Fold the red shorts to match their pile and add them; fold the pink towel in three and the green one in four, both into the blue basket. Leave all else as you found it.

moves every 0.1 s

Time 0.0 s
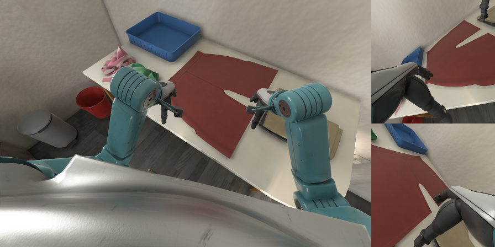C562 R565609318500600500523500597096t515488623i521606624m504606625e586603242 L487602319500600500477500403096t515512623i521394624m504394625e445608267 E513561

hold
B499503497
B495511491
B490522482
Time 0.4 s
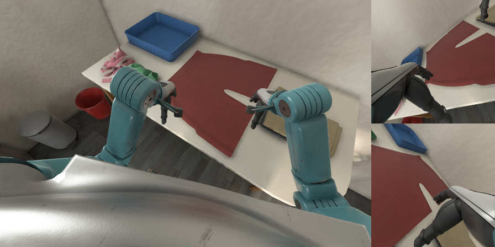C562 R564609318500600500523500597096t515488623i521606624m504606625e586603242 L487602319500600500477500403096t515512623i521394624m504394625e445608266 E513561

B485533472
B481542464
B479549458
B477555454
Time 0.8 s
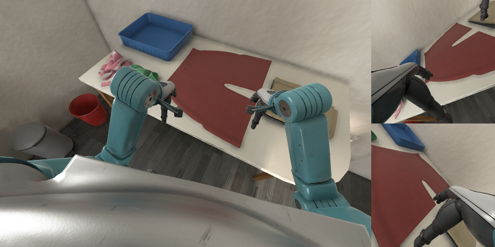C562 R565609318500600500523500597096t515488623i521606624m504606625e589603244 L487602319500600500477500403096t515512623i521394624m504394625e447608267 E513562

B476558452
B475559451
B476558451
B477554454
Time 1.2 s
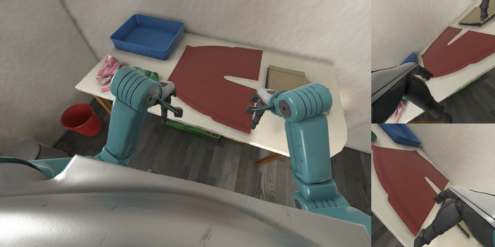C562 R565609318500600500523500597096t515488623i521606624m504606625e589603244 L488602320500600500477500403096t515512623i521394624m504394625e448608267 E513562

B480548459
B483540465
B486532473
B490522481
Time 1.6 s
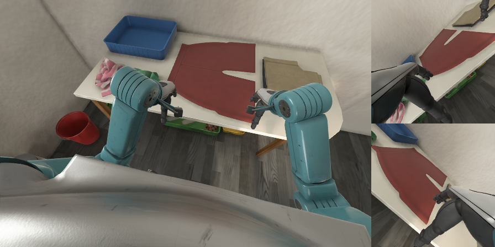C562 R565609318500600500523500597096t515488623i521606624m504606625e588603243 L488602319500600500477500403096t515512623i521394624m504394625e447608267 E513562

B495511490
hold
hold
hold
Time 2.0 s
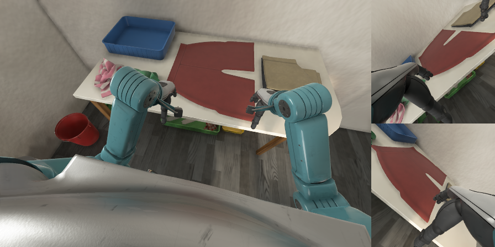C562 R565609318500600500523500597096t515488623i521606624m504606625e586603241 L487602319500600500477500403096t515512623i521394624m504394625e445608267 E513561

hold
hold
hold
E498497
E487480
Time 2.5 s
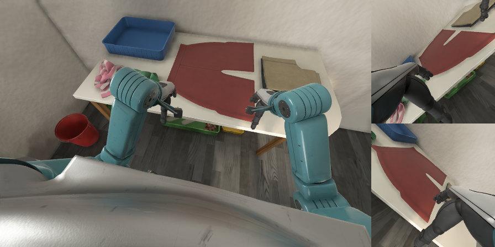C561 R564609318500600500522500597096t515488623i521606624m504606625e586603242 L487602319500600500478500402096t515512623i521394624m504394625e445609266 E513561

E469453
E455432
E452429
E465448
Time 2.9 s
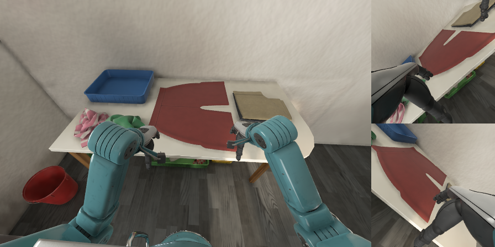C546 R548614324500600500505500600096t515488623i521606624m504606625e583608253 L472607312500600500495500400096t515512623i521394624m504394625e440614252 E502546

hold
hold
hold
hold
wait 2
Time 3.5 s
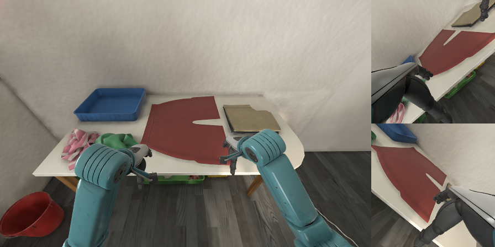C542 R544616326500600500501500600096t515488623i521606624m504606625e582610256 L468609310500600500500500400096t515512623i521394624m504394625e439615249 E500542

R503504506t500501501i500499501m500498500 L493505518t500499500i500501500m500502500e482495511
R507508511t500504501i500497501 L487511537t500496501i500503501e467489521
R508510514t500520504i500487503m500491500 L483514545t500480504i500513503m500509500e472489521
R508510513t500507501i500493501m500496500 L484513544t500493501i500507501m500504500e485492516
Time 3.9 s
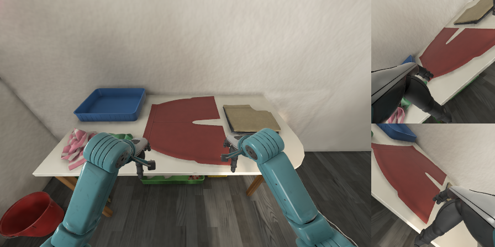C542 R546618329500600500501500600093t515494625i521601626m504603625e583609256 L464613322500600500500500400093t515506625i521399626m504397625e430612255 E500542

R508509512m500495500 L485513541i500504500m500505500
R507509512t500499500i500501500 L485513539t500499500i499500500
R506510512t500516501i500491501m500493500 L486514538t500483501i500510501m500508500
R506511511t500502499i500498499m500496500 L487514536t500498499i500502499m500504500
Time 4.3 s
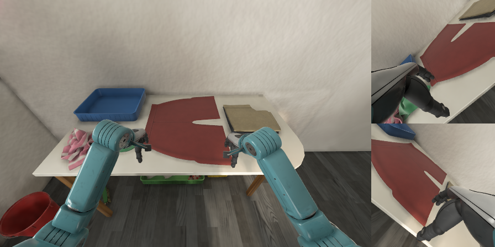C542 R549622334500600500501500600079t515502626i521594627m504597625e584609257 L458618339500600499500499400077t515497626i521406627m504404625e428609262 E500542

R506511510i500496499m500495500 L488514533m500505500
R506511509500499500500t500495499i500500499m500495500 L489514531t500505499i500499499m500505500
R505511509t500502500i500497500m500495500 L491514528501499500500t500498500i500504500m500505500
R505512508t500504500i500497500m500495500 L492515526t500496500i500505500m500505500
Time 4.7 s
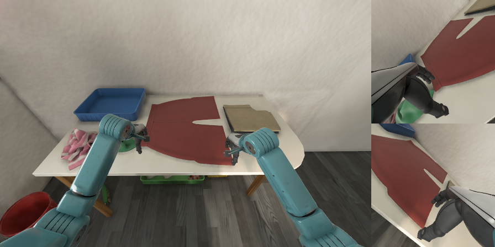C542 R551627338500600500500500600073t515503625i521590626m504590625e585609257 L453624352500600499500499400073t515497625i521409626m504410625e427606267 E500542

R504512507i500496500m500495500 L493515524i500504500m500505500
R504512506t500503500m500495500 L493515522t500497500i500504500m500505500
R504512506t500503500i500496500m500495500 L493515521t500497500i500505500m500505500
R504512506t500503500m500495500 L494514520t500496500i500505500m500505500
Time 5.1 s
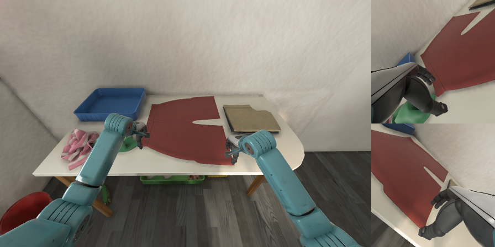C542 R553632341500600500500500600064t515507625i521586626m504584625e585609256 L450630361500600500500500400063t515493625i521415625m504416625e428603271 E500542

R503513506t500503500i500496500m500496500 L494515518i500505500
R503513506t500503500i500496500m500495500 L495515517t500497500i500505500m500505500e498491510
R503513505t500503500i500496500 L495516516t500496500i500505500m500503500e498491510
R502513504t500506500i500496500m500495500 L495515515t500496500i500505500m500504500e500493509
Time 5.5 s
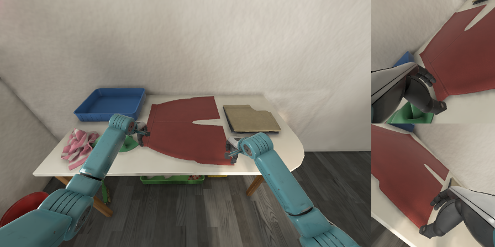C542 R555638344500600500500500600055t515510625i521581626m504578625e585609256 L448637369500600500501500400053t515489625i521421625m504422625e428600276 E500542

R502514504t500504500i500495500m500497500 L497516512t500496500m500503500e499494508
R502513503t500504500i500495500 L498514510t500496500e497493507
R501508502t500504500 L498509506t500496500e497494504
Rt500504499i500496499m500498499 Lt500493499i500506499m500503499
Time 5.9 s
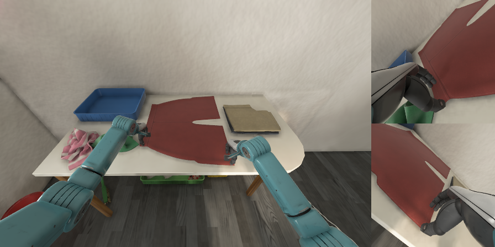C542 R555643345500600500500500600046t515515625i521576626m504576625e584609256 L447643373500600500500500400045t515484625i521424625m504425625e428597279 E500542

Rt500510498i500493498m500496499 Lt501487498i500509499m500505499
Rt500501500i500501500m499500500 Lt500499500i500499500m500499500
Ri500503501m500502501
R500503499 L500502500t499506501
